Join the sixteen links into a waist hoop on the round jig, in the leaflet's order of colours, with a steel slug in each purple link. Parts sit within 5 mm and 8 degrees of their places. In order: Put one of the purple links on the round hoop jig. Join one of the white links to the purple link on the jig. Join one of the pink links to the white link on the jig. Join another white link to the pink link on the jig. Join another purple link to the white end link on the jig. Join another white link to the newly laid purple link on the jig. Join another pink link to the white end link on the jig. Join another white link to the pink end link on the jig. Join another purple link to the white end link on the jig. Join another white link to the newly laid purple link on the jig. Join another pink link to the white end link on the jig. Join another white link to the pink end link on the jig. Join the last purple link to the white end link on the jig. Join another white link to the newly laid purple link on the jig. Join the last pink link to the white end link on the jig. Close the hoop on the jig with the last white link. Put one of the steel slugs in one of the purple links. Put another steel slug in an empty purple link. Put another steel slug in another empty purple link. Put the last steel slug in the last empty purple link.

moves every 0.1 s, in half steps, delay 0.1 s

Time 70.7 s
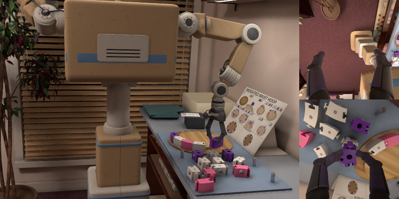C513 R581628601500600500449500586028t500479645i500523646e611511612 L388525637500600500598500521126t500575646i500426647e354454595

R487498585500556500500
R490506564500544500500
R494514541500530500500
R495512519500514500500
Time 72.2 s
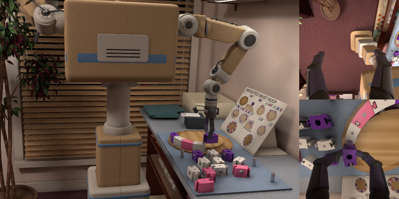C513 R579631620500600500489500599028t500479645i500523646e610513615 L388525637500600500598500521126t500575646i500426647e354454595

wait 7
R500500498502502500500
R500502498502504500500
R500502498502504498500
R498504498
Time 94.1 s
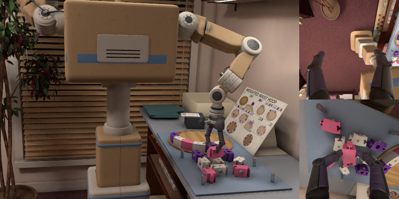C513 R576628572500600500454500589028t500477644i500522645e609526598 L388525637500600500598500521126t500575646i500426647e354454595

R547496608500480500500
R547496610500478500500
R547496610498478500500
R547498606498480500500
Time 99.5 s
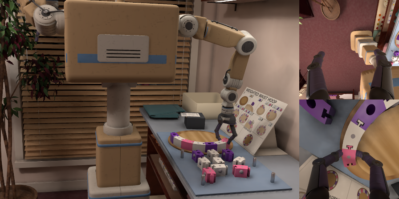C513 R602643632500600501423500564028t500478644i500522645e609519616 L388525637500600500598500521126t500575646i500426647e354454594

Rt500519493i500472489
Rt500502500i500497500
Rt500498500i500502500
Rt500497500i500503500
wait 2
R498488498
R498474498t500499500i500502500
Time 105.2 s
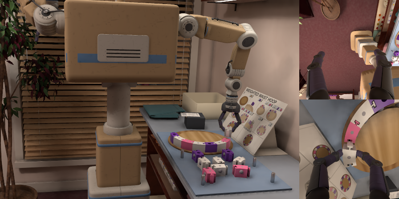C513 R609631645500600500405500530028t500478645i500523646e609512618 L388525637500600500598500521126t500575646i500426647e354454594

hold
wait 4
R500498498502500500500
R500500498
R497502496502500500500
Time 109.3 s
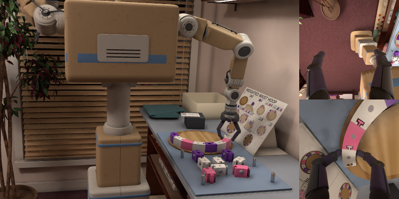C513 R609643644500600502405500531039t500473645i500528646e607523618 L388525637500600500598500521126t500575646i500426647e354454594

R497458492
R495440481500496500500
R491440455500488500500
R486460419498480500500
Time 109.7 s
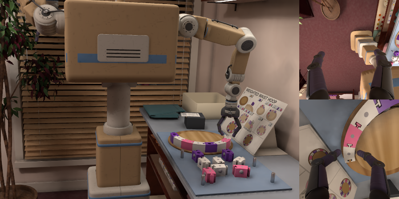C513 R609635642501600502404500530041t500471646i500529646e609514617 L388525637500600500598500521126t500575646i500426647e354454594

R479482392498472500500
R478494380500468502500
R477498378500468502500
R477500378500470500500
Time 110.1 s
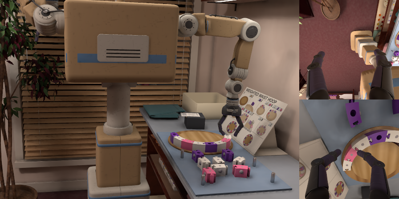C513 R605630622500600501401500511041t500471646i500529646e611504615 L388525637500600500598500521126t500575646i500426647e354454594

R480510398500474500500
R487526431500484500500
R492530463500492500500
R496518484500496500500
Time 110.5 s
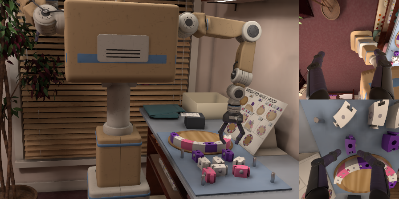C513 R601633601500600500400500492041t500471646i500529646e611509612 L388525636500600500598500521126t500575646i500426647e354454595

R499506494
hold
hold
hold
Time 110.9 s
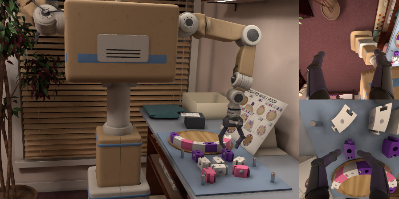C513 R601636599500600500400500490041t500471646i500529646e611512611 L388525637500600500598500521126t500575646i500426647e354454595

R497504496
R497512496500502500500
R499520496
R499526496500502500500
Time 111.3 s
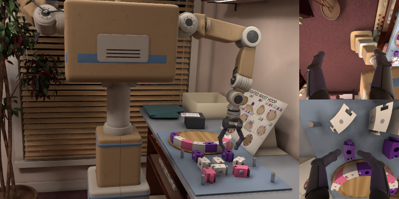C513 R601638599500600500400500491041t500471646i500529646e611514611 L388525637500600500598500521126t500575646i500426647e354454595

R498526498
R498524500t500506500i500495500
R498514500
R500504498t500506500i500495500
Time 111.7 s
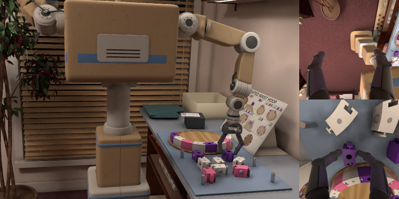C513 R601645598500600500400500492036t500474646i500527646e610519609 L388525637500600500598500521126t500575646i500426647e354454595

Ri500495500
Rt500507498i500491498
Rt500520492i500472488
Rt500531485i500458477
R498496498t500530485i500457476
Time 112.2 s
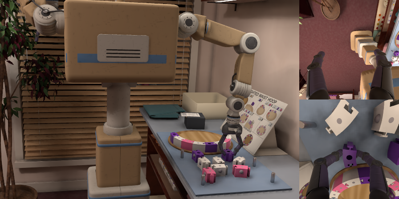C513 R601645598500600500400500492030t500478646i500524646e610520609 L388525637500600500598500521126t500575646i500426647e354454595

R498484498t500530485
R498468498
R500444498i500457476
R500430500
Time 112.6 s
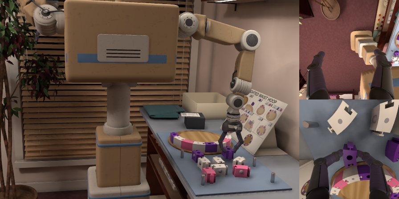C513 R600640598500600500400500492028t500479645i500523646e610517610 L388525637500600500598500521126t500575646i500426647e354454595

R503436518
R506452542
R511474571
R515492595
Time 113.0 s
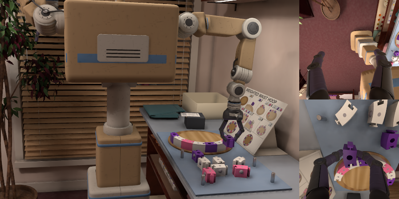C513 R602629605500600500400500492028t500479645i500523646e611504614 L388525637500600500598500521126t500575646i500426647e354454595

R519496610
R519496610
R520496614
R517496611
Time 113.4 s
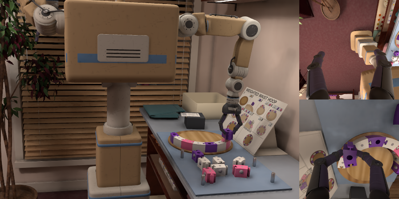C513 R606629629500600500400500492028t500479645i500523646e610503616 L388525637500600500598500521126t500575646i500426647e354454595

R516496607
R518500602
R512506579
R509512555
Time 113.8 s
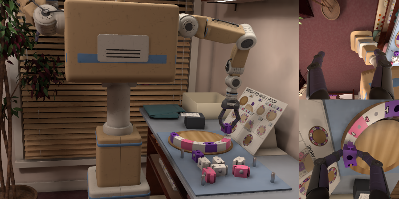C513 R610629653499600500400499492028t500479645i500523646e609513618 L388525637500600500598500521126t500575646i500426647e354454594

R504510526
R499504506
hold
R497498496
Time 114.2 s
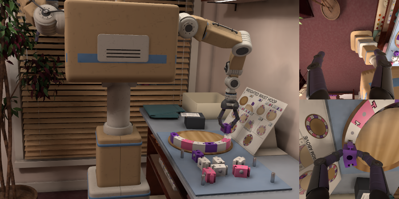C513 R611631658500600500400499492028t500479645i500523646e607520621 L388525637500600500598500521126t500575646i500426647e354454594

Ri500456475
hold
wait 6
R499498496
R499500496502500502500
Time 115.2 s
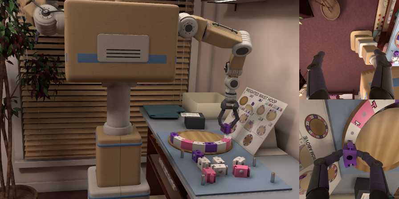C513 R611631658500600500400500492028t500479645i500523646e607521621 L388525637500600500598500521126t500575646i500426647e354454594

R499502496
R501502496502502502500
R499504496
R499506496
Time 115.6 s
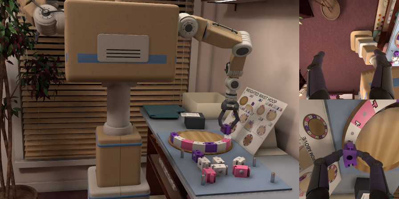C513 R611633658498600501400499493028t500479645i500523646e607521621 L388525637500600500598500521126t500575646i500426647e354454594

R500506498
R498506498
R498506498
R499506496
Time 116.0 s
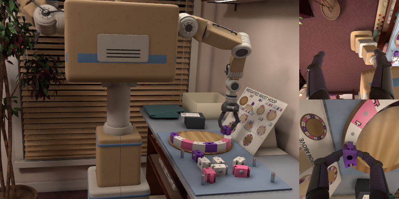C513 R611634658498600501400498493028t500479645i500523646e606523621 L388525637500600500598500521126t500575646i500426647e354454594

R499508496
R500508498
R500506498
R498506498
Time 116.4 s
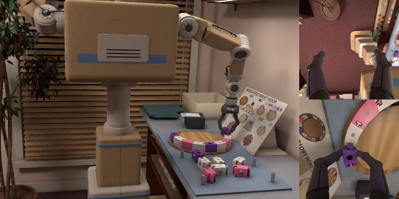C513 R611637657498600501400498493028t500479645i500523646e605525621 L388525637500600500598500521126t500575646i500426647e354454594

R497508496
R497506496
R500506498
R500508498
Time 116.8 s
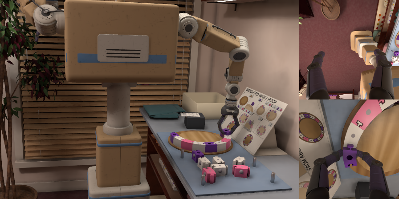C513 R611639657498600501400498493028t500479645i500523646e605527621 L388525637500600500598500521126t500575646i500426647e354454594

R498508498
R498506498
R500506498
R498506498
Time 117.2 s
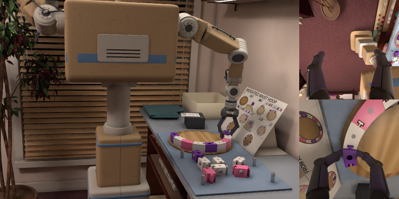C513 R611642657498600501400498493028t500479645i500523646e603529622 L388525637500600500598500521126t500575646i500426647e354454594

R498502498
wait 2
Rt500517494i500473489
Rt500502500i500497500
Rt500498500i500502500
Rt500496500i500503500
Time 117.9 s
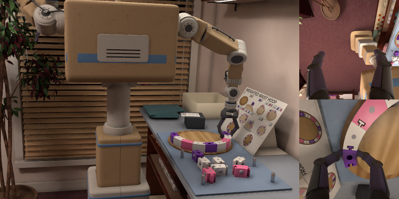C513 R611643658498600501400499493029t500478646i500524646e603530622 L388525637500600500598500521126t500575646i500426647e354454594

Rt500496500i500503500
Rt500497500
Rt500498500
Rt500498500
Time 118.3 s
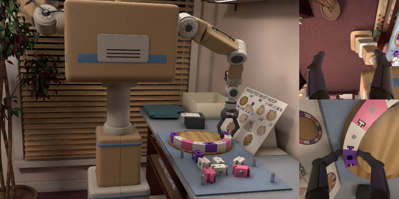C513 R611643658498600501400499493038t500473646i500528646e603530622 L388525637500600500598500521126t500575646i500426647e354454594

R497490496t500498500i500501500
R499476496t500498500
R499460492
R491442483
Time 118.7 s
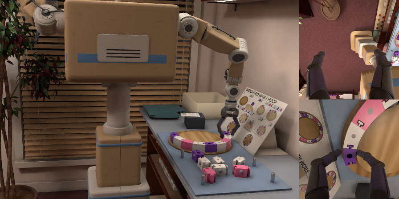C513 R611640657499600502400499493041t500471646i500528647e604528622 L388525637500600500598500521126t500575646i500426647e354454594

R480440463500498500500
R465460429
R453480404498496500500
R447490395
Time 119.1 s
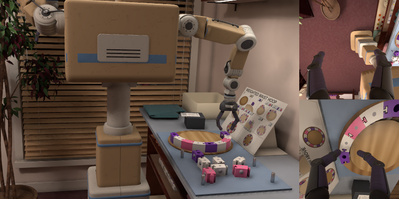C513 R607631649499600502400500492041t500471646i500528647e609514618 L388525637500600500598500521126t500575646i500426647e354454594

R447496391500498502500
R445498391500496502500
R447498393
R447498391500496500500
